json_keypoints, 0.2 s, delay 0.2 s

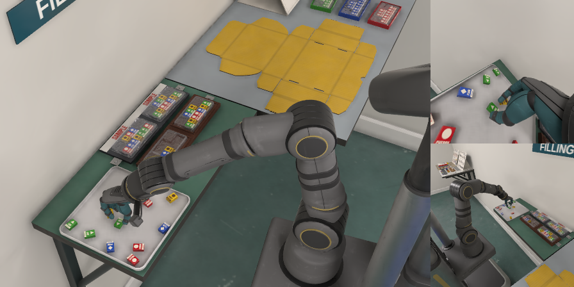R 496 90 831, 0 0 -100, 99 -11 0, 12, tips 13 22 105, 13 57 105, 6 37 62. Base. Camera 72 717 1829, 21 -66 -72, -95 -31 1
{"arm": {"points": [495.8, 90.8, 951.3, 479.9, 92.1, 831.2, 511.9, 88.5, 831.3], "thumb": [12.8, 22.0, 104.7], "index": [13.2, 56.9, 105.4], "middle": [5.7, 36.7, 62.0]}, "base": [0.0, 0.0, 0.000]}

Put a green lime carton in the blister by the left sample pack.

{"arm": {"points": [496.9, 88.0, 944.9, 480.8, 90.4, 825.0, 512.7, 86.9, 824.9], "thumb": [12.9, 21.8, 104.8], "index": [13.1, 56.9, 105.3], "middle": [5.7, 36.0, 61.4]}, "base": [0.0, -0.1, 0.000]}
